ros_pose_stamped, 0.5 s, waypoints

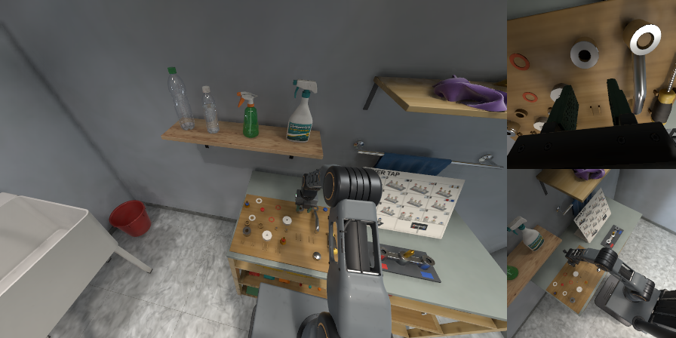R 560 46 88, -1 0 -100, 4 -100 0, 42. Base. Camera 21 184 808, 72 16 -68, 21 -98 0
pose: {position: {x: 0.5596, y: 0.0458, z: 0.0884}, orientation: {x: 1.000, y: 0.019, z: -0.006, w: 0.001}}
gripper: {position: 0.0417}
base: {forward: 0.0000, left: 0.0000, turn_left: 0.000}

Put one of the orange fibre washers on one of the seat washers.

pose: {position: {x: 0.5897, y: 0.1614, z: 0.0516}, orientation: {x: 1.000, y: 0.023, z: -0.001, w: 0.000}}
